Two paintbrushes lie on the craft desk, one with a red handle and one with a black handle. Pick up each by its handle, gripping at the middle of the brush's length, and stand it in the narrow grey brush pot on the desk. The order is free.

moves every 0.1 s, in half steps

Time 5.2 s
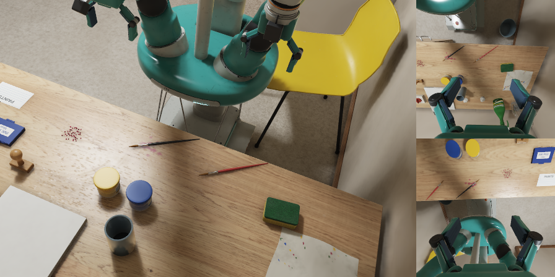C553 R454646435500600500407500537096e452619500 L544642414500600500593500463096e571614473

R500498500 L500498500500500500460
L495506503500494500460
L484518504500484500460
L473530507500474500460
L466540509500466500460
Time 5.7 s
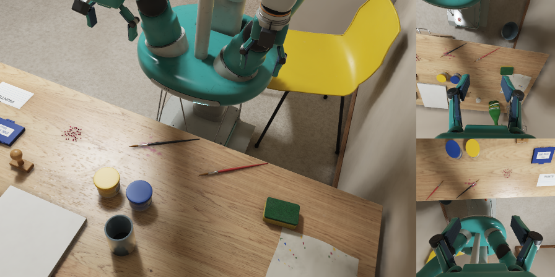C553 R454646435500600500407500537096e452619499 L540648414500600500597500476057e571614474

L462544508500464500468
R501496502 L460546509500464500500
L460548509500462500500
L462548510499462502500
L462548508499464502500
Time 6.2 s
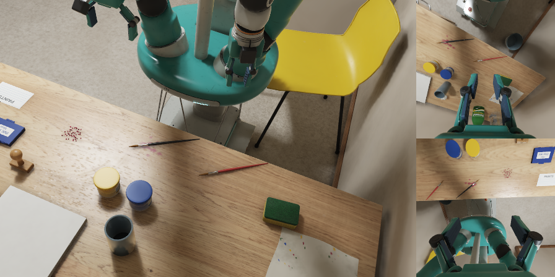C553 R454646435500600500407500537096e452619500 L530661417500600500599500511032e570614475

L460548507499464502500
L460550509500462500500
L460550509500462500500
L460550509500462500500
L460550509499464502500
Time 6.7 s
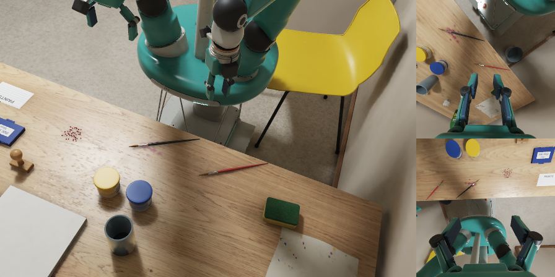C553 R454646435500600500407500537096e452619500 L519675419501600500590499544032e567614473

L462552508499464502500
L462550508499462502500
L462550508500462500500
L462550508500462500500
L462552508500464500500
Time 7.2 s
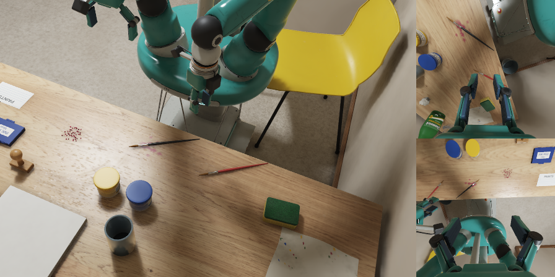C553 R454646435500600500407500537096e452619500 L509690420501600500569499572032e561615468

L462552508499464502500
L464552508499462502500
L466550509499462502500
L466550509500464500500
L465548506498464499500
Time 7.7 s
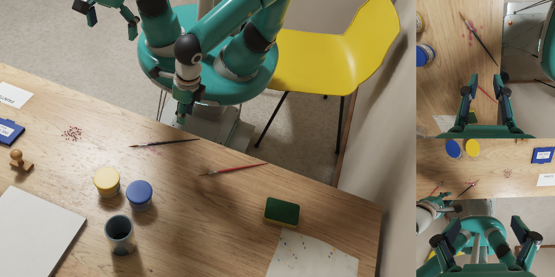C553 R454646435500600500407500537096e452619500 L499704422500600500541500591032e553618463

L467548507498462499500
L469548508499462502500
L469548508499464502500
L471548506500464500500
L471546506500462500500
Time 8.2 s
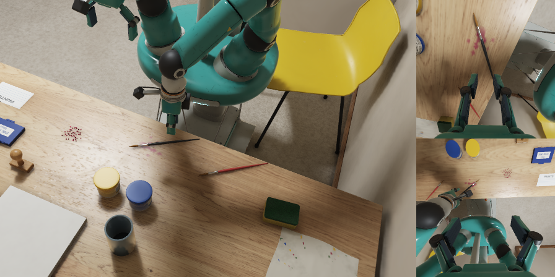C553 R454646435500600500407500537096e452619500 L490718424501600500507500600032e543623458

L473544507499462502500
L476540505499466502500
L482532505500474500500
L486520504500482500500
L491512502499488502500
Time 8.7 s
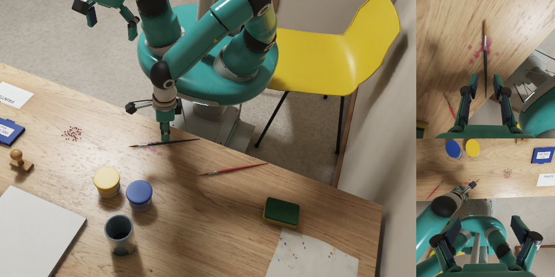C553 R454646435500600500407500537096e452619500 L485727425500600500482500598032e536627454

L496504501499492502500
L499502502
hold
hold
hold
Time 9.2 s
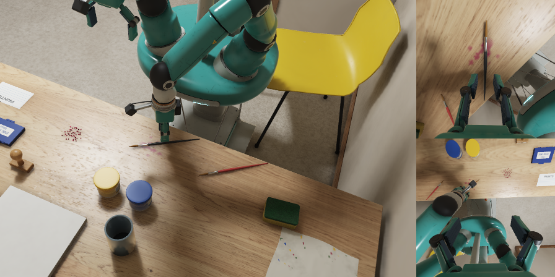C553 R454646435500600500407500537096e452619500 L485728425500600500480500598032e536628454

hold
L502496501
L502494501
hold
L499496502
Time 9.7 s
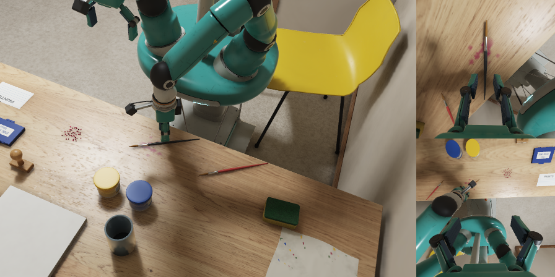C553 R454646435500600500407500537096e452619500 L485728425500600500480500598032e536627454

hold
hold
L500516500498498499500
L500536500
L500544500501498498500
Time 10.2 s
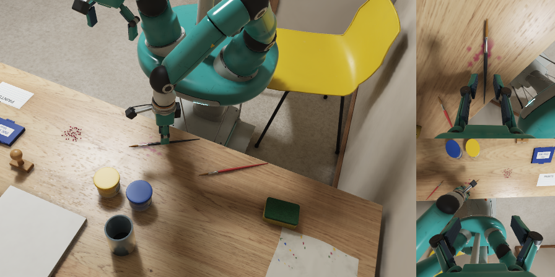C553 R454646435500600500407500537096e452619500 L485733425500600500479500598032e535629453

R500498500 L500540500
L499530502
L499520502
L500508500
hold
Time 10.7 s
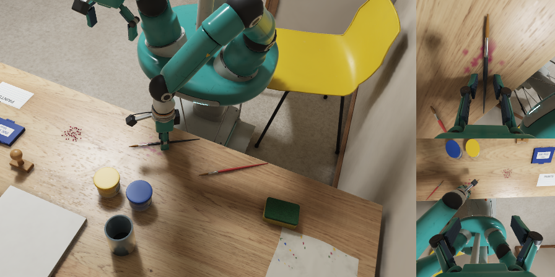C553 R454646435500600500407500537096e452619500 L485739425501600500479500598032e532633450

hold
L500498500500500500468
hold
hold
hold
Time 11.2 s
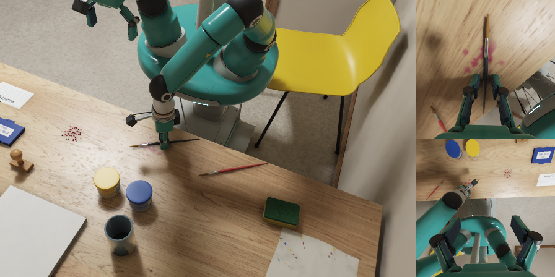C553 R454646435500600500407500537096e452619500 L485739425501600500479500598019e532633450

hold
hold
hold
hold
hold
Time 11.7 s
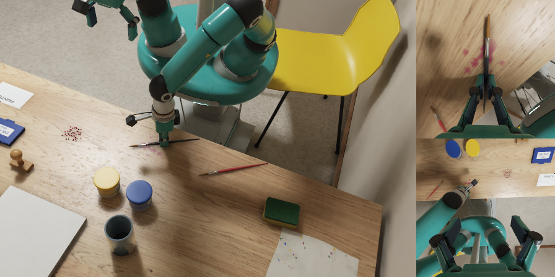C553 R454646435500600500407500537096e452619500 L485739425501600500479500598007e532633450

hold
L500472500499500502500
L499444498498500506500
L496416491496498515500
L493400481493498523500
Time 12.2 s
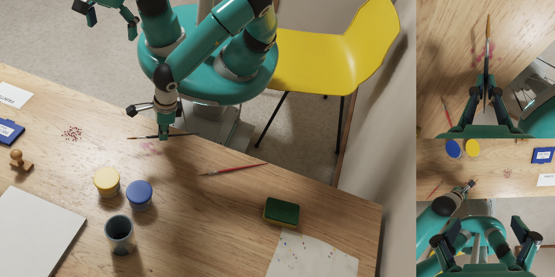C553 R454646435500600500407500537096e452619500 L484726423493600498478501597007e537627453

L489394468494498529500
L486398456492498533500
L481408442492498535500
L478414431492496535500
L475424420492496535500
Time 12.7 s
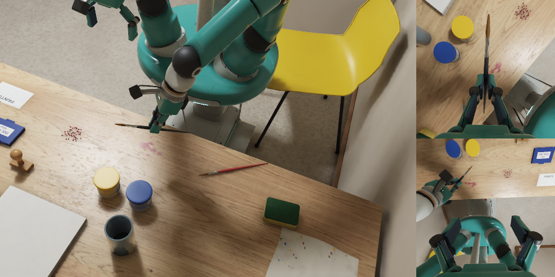C553 R454646435500600500407500537096e452619500 L479701409463592490475500597007e550621459

L473434413492498535500
L473444409490498535500
L472450404490498535500
L471458400490496535500
L470466397490496535500
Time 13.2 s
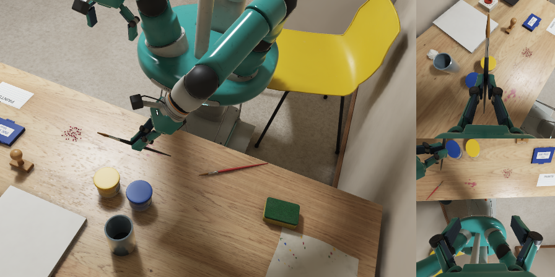C553 R454646435500600500407500537096e452619500 L471688383437576482473500596007e551627451

L468472397489496536500
L468476395487496536500
L470480395487496538500
L471484400489498538500
L472490404489496538500
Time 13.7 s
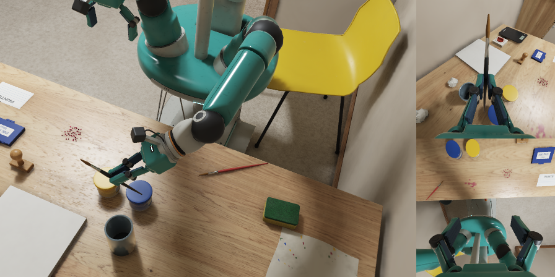C553 R454646435500600500407500537096e452619500 L463683355417549475471500596007e545644436

L474492411487496536500
L478494431489496532500
L483494451492498527500
L489496472495498517500
L495498488
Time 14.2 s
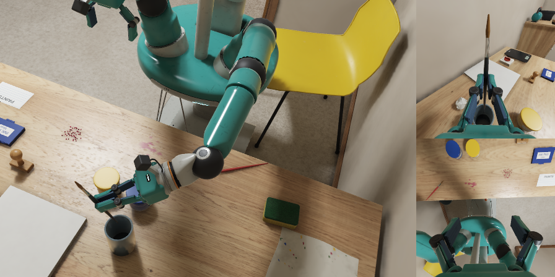C553 R454646435500600500407500537096e452619500 L459682341409528470469501595007e538665426

L499498498499500504500
L500496500499500502500
L499498502
hold
hold
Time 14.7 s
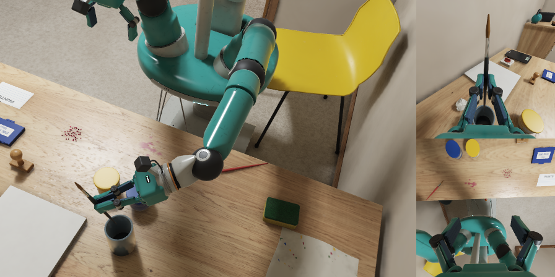C553 R454646435500600500407500537096e452619500 L459683341408527470469500595007e538667426

L505522504
L509550505
L513574506
L515584506
L516584509
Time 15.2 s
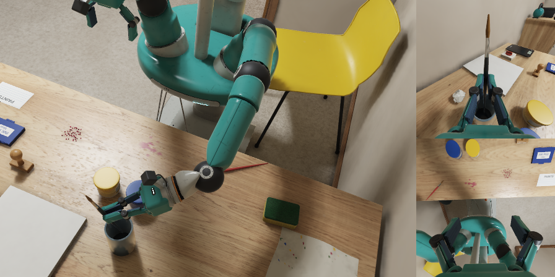C553 R454646435500600500407500537096e452619500 L462699342408526470469500595007e541667425

L515574506501500498500
L511554505
L507538504
L505524504
L503512503
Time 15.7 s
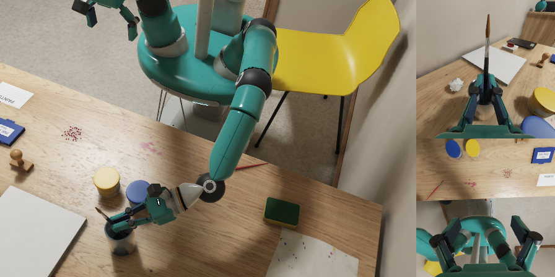C553 R454646435500600500407500537096e452619500 L464712343409527470469500595007e543672423

L501504502
hold
hold
hold
L500496500500500500511
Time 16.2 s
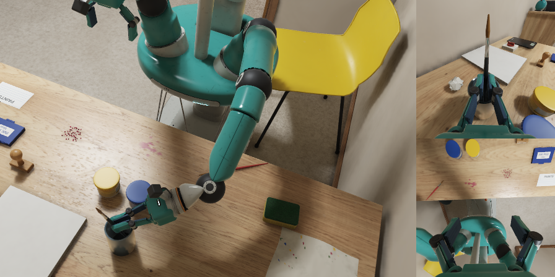C553 R454646435500600500407500537096e452619500 L464713343409527470469500595007e543672423

hold
hold
hold
hold
hold
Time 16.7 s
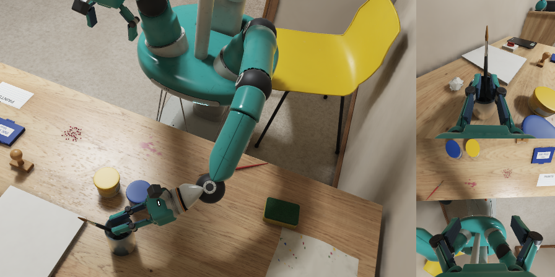C553 R454646435500600500407500537096e452619500 L464712343409527470469500595019e543672423

hold
hold
L514488508501500496500
L530482517503500490500
L548480529506502479500
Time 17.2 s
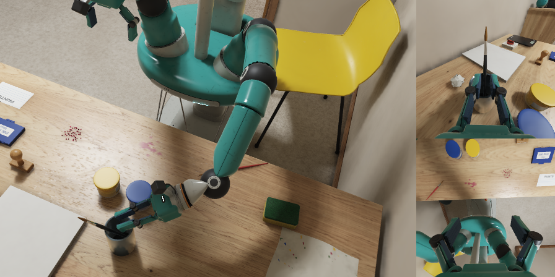C553 R454646435500600500407500537096e452619500 L468711345410532470469500595019e546667424

L558486538511502470500
L566490546513502464500
L573496557513502462513
L580500563513502462500
L582504568513502462500
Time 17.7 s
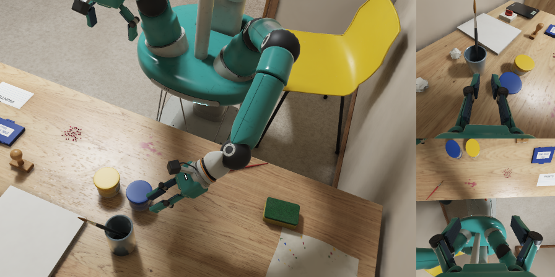C553 R454646435500600500407500537096e452619499 L487710359425562476470500595029e556647432

L585510573514502460500
L586514575512502460500
L588518576511502462500
L588520576513502462500
L586522575513502462500
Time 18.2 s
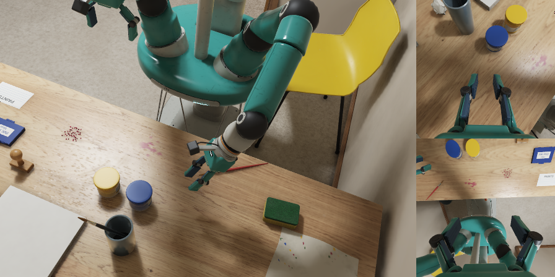C553 R454646435500600500407500537096e452619499 L510715378450585485471500596032e565632444

L584526577513502462500
L584528575511502462500
L581530572511502462500
L577532566514502460500
L568532559514502460500
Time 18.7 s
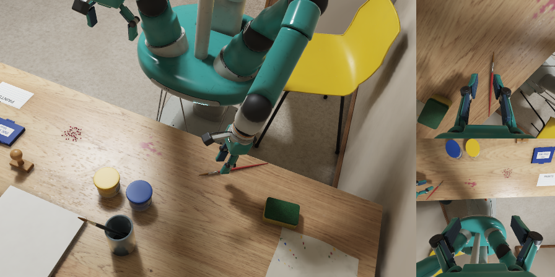C553 R454646435500600500407500537096e452619499 L531723397481598495473500596032e570626452

L555528547510502465500
L540522535506502473500
L525514522506502481500
L515508513503500488500
L507504506502500494500
